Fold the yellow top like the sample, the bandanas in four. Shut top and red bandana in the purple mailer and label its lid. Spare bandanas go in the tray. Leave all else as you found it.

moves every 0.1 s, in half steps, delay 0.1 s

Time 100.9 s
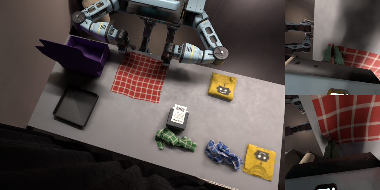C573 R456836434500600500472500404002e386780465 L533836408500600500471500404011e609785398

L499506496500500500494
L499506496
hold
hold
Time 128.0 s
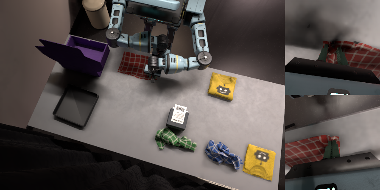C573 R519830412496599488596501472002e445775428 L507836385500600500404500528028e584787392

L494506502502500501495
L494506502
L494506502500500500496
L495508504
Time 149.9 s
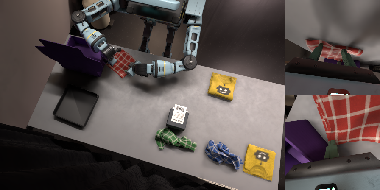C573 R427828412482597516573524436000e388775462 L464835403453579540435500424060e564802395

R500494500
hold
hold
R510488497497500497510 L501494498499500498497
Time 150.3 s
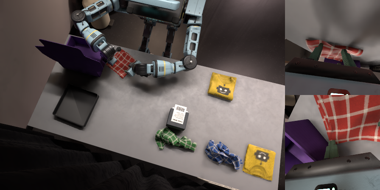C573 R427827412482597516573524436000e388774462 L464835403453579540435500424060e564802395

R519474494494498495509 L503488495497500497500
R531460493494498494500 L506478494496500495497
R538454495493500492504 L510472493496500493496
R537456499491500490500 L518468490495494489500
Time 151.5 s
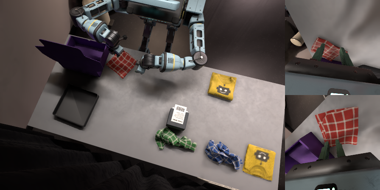C573 R444809417494600504578507438024e388767463 L482819395463591521466508406049e576786391

R519488528496496495503 L561480481499470484500
R516490524498498494500 L559480480497472484500
R513492523498498494503 L559480480497472484496
R510494518497498497500 L557482481500470485500
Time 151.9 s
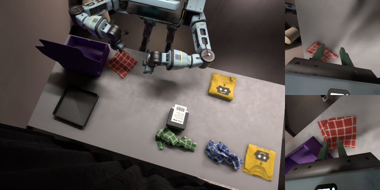C573 R448806423498600502579503439030e387766465 L496815391470595512489509401049e586781391

R507494515497496497500 L552482484500470487500
R505494509 L548482485498470492500
R502496508499496498500 L546482486497470497500e543482510
R502496508500496500500 L545484484498468499500e548482513
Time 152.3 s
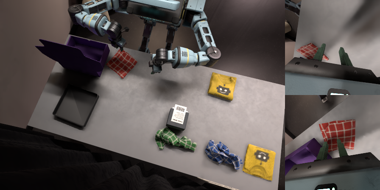C573 R450805426500600500581500441030e386765467 L507811388474597505512508401045e594777393

R502496508500494500503 L544484487496468499500
R502496506 L542482487496468501500
R500498506500496500500 L542484487496468501497
R498496507500496500500 L543484485496466501500
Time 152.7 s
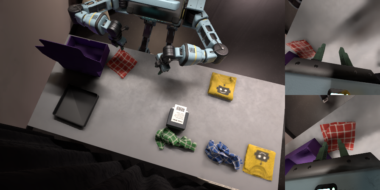C573 R450804428500600499583500444033e386765467 L516807385474596496536506407045e603773396

R498496507500494500500 L542484487496466499500
R497498505 L540484488498468499500
R495498506500496500500 L540486486498468501500
R495498506502494499500 L540488486496468501500
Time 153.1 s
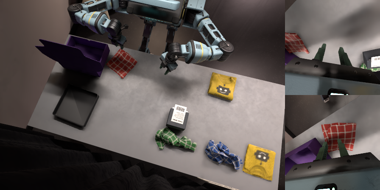C573 R449804429500600499585500447033e385765468 L525803382476596487558504419042e611772399

R496498507 L540488488496468499500
R494498506500496500500 L540486488496468499500e526488515
R492498507500496500503 L538486488496468501500e524484518
R492500507500496500500 L536488489496468501500
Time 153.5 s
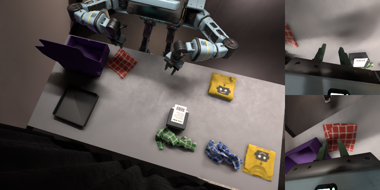C573 R448803430500600500587500450034e384765470 L534800379479595478576502435042e617770402

R489500505500496500500 L536490489496468499500
R489498505500494500500 L534490490498468499500
R489498505500494500500 L533490490498468501500
R489500505 L527492492496472501500
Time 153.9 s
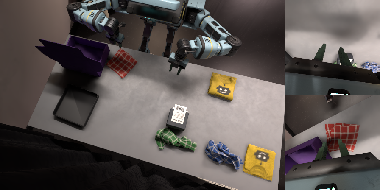C573 R446803432500600500588500453036e383766472 L542798377485595472589501455042e622768405

R489500503500498500500 L523494493496478501500
R492500502500498500500 L517496495498484501500
R494500502500498500500 L511496497499488498500
L506498498
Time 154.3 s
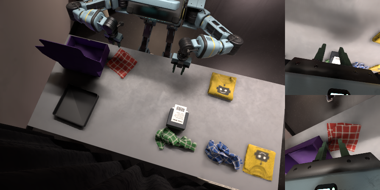C573 R444803432500600500589499455036e382766474 L546797376489594468595501469042e624768407

L502500499500498500500
hold
hold
hold
B501503500
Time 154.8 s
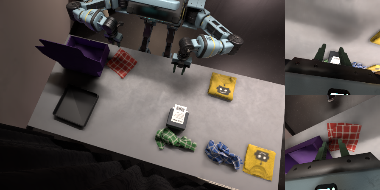C573 R444803433500600500589499455036e382767475 L547797376490594468596500471042e624768407

B504507500
B507512500
L501502498 B510517500
B513522500
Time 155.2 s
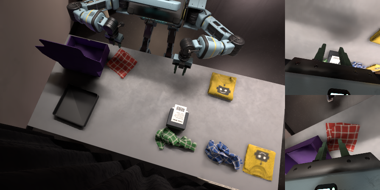C573 R446803430501600500589499455036e384767472 L549797374490594467596500471042e626768405

B515526500
B517529500
B519532500
B520535500
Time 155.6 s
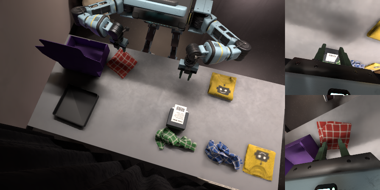C573 R454803421501600500589499455036e392767463 L557797364490594468596500471042e635768396

B520536500
B521537501
B521537501
B521537500
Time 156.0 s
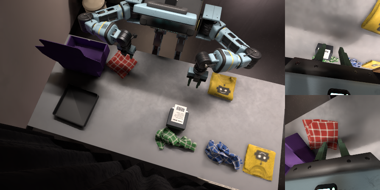C573 R467803408500600500589499455036e405767450 L570797352490594468596500471042e647768383

B521535500
B519533500
B517530500
B516527500
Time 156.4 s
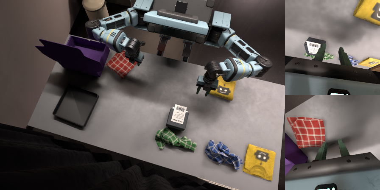C573 R479803395500600500590500455036e417767437 L582797338490594468596500471042e659768370

B514524500
B511520500
B508515500
B506510500
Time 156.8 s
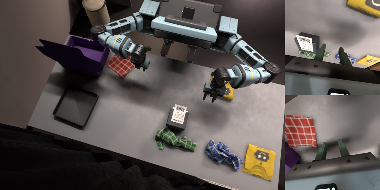C573 R488803386500600500589500455036e425767428 L591797329490594468596500471042e668768361

hold
hold
hold
hold
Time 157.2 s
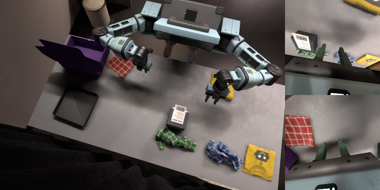C573 R489803384500600500589500455036e427767426 L593797327490594468596500471042e670768359

hold
R506500486
R510500472498498501500
R515500454496496501500
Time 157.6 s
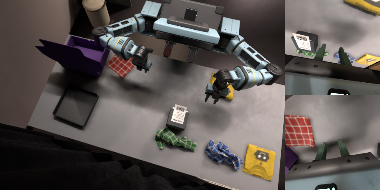C573 R490803383500600500589499455036e428766425 L592797328490594468596500471042e670768359

R519500438494494502500
R524500422493492504500
R529500410493492504500
R529500403490492503500e547492442
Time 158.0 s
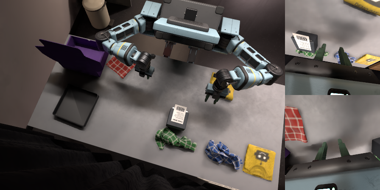C573 R494803370499600496591500459036e433766415 L592797327490594468596500471042e670768359

R529502401490492503500e547490448
R527500402490490503500
R524500401491490505500
R524498401489492503500
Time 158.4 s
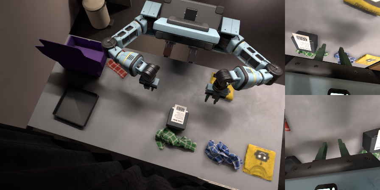C573 R500803349497600491594500465036e444765403 L592797328490594468596500471042e670768359

R522500401489492503500
R520502402489494503500
R520506400489496503500
R518514401489498503500
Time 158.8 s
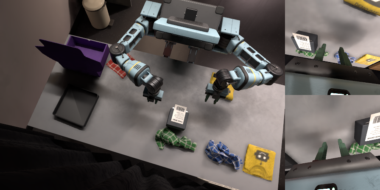C573 R505803328495599484596500470036e457765393 L592797327490594468596500471042e670768359

R516520401489498503500
R515528404489500503500
R513532406489500503500
R511530417490500503500
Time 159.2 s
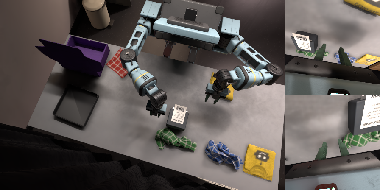C573 R508807307493597477596500471036e473767385 L592797327490594468596500471042e670768359

R508526431490500503500
R505522446492500502500
R503514461494500502500
R502506479
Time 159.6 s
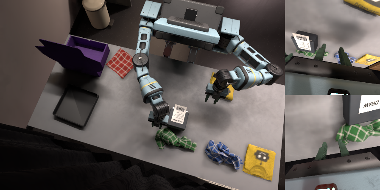C573 R510813292491596472596500471036e490770380 L592797327490594468596500471042e670768359

R500502494
hold
hold
hold
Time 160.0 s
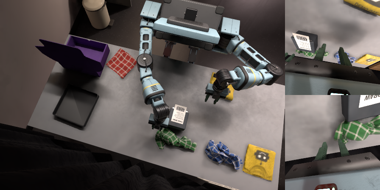C573 R510814290491595471596501471036e494771380 L592797327490594468596500471042e670768359

B505505500
B515513500
B523521500
B527525500
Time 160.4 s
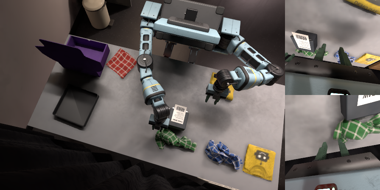C573 R511813288491595470596500471036e496771377 L593796325490594467596500471042e671768356

B526523500
B520517500
B510508500
hold
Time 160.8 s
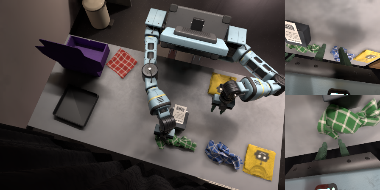C573 R518815273491595471596501471036e502771364 L600797311490594468596500471042e677768343

hold
hold
hold
hold
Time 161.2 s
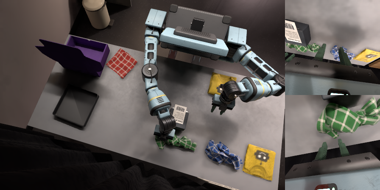C573 R518814274491595470596500471036e502771363 L600797311490594467596500471042e677768342

hold
hold
R499504496496494501500
R498508492492486500500
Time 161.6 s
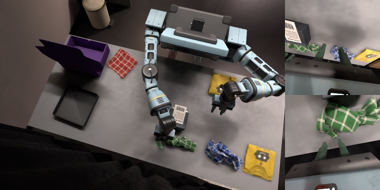C573 R518814273491595471596500471036e502771363 L600797311490594468596500471042e677768342

R496518487485478500500
R497526482482474501500
R496534478480470502500
R497540476480470502500
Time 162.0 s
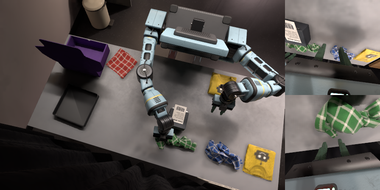C573 R517818270495592460599500485036e493774364 L600797311490594468596500471042e677768342

R497548476485480500500
R498552473492488500500
R497546476
R499536484
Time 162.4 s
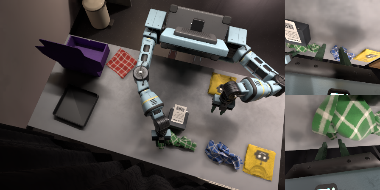C573 R516828265501587450600500502036e489781365 L600797311490594468596500471042e677768342

R500520492
hold
hold
hold
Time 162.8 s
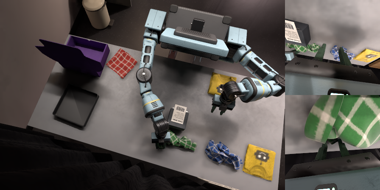C573 R516833263501587450600500502036e493783364 L600797311490594468596500471042e677768342

R498502499
R497508497
R498514494
R498514492
R498512494
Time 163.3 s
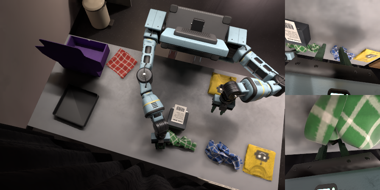C573 R516834262501587450600500502036e494784364 L600797311490594468596500471042e677768342

R501510496
R499510498
R500508500
hold
